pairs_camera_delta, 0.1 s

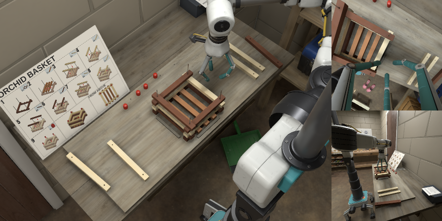R 172 -130 1391, 3 51 86, 75 -59 31, 42, tips 0 -27 199, 24 14 200, -23 14 199. Base. Camera 1264, -1 -52 -85

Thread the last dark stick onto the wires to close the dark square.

position x=+57 y=-40 z=+31 rotation rx=-0.1 ry=+0.3 rz=+1.0 grip=-1 thumb thumb_x=+0 thumb_y=+1 thumb_z=+0 index index_x=+0 index_y=+0 index_z=+0 middle middle_x=+0 middle_y=+0 middle_z=+0 | base forward=+0 left=+0 turn_left=+0.0
